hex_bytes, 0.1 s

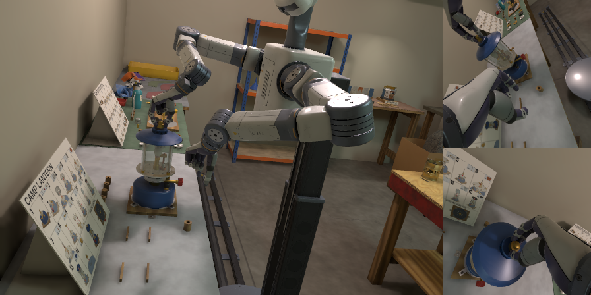R -156 405 1313, 0 100 -1, -99 0 11, 16, tips 13 31 124, 23 62 125, 6 62 125, -10 43 56, -22 42 51. L 13 475 1061, 0 100 0, 40 0 -92, 27, tips 15 -18 125, 15 -76 125, 6 -43 74, -10 -40 66, -21 -39 60. Base. Camera 1538, 5 33 94, 99 -15 0

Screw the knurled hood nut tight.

8008008007F47FF7DFFB97E778E82680083480D80083D81B800800800800800800800800800800800800B88800800800800800800800800800800800800800800800800800800
